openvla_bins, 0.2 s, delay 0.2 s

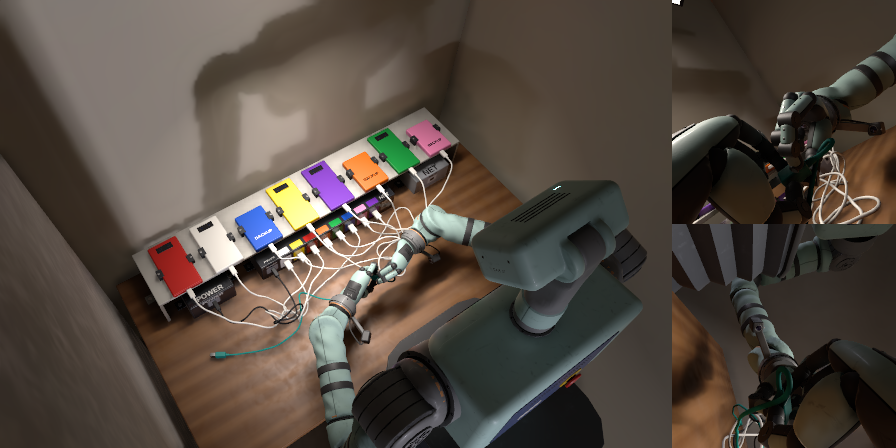R 97 136 1328, -75 59 31, -19 25 -95, 4, tips 15 26 91, 15 49 92, 6 37 53. L 95 125 1337, 49 -16 86, -20 94 28, 6, tips 16 -25 91, 15 -50 92, 6 -38 53. Base. Camera 2074, 2 -54 -84

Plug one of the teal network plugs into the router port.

128 128 128 128 128 128 0 128 128 128 128 128 128 128 128 128 128 128 128 128 128 128 44 127 126 128 128 129 128 128 129 130 128 128 128
